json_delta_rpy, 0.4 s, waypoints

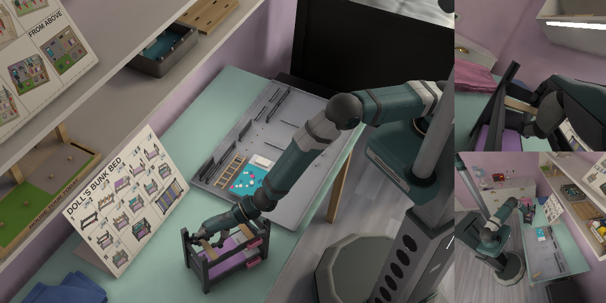R 180 738 142, -3 51 -86, 33 82 48, 16, tips 17 25 106, 17 69 108, 6 43 74. Base. Camera -565 1091 1508, 57 -33 -75, -52 -86 -1

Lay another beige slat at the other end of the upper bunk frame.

{"arm": {"position": {"x": -0.3, "y": -6.3, "z": 3.4}, "rotation": {"roll": 0.0, "pitch": 0.0, "yaw": -0.1}, "thumb": {"thumb_x": 0.2, "thumb_y": -0.6, "thumb_z": 0.4}, "index": {"index_x": -0.4, "index_y": 0.7, "index_z": 0.0}, "middle": {"middle_x": 0.0, "middle_y": 0.0, "middle_z": 0.1}}}
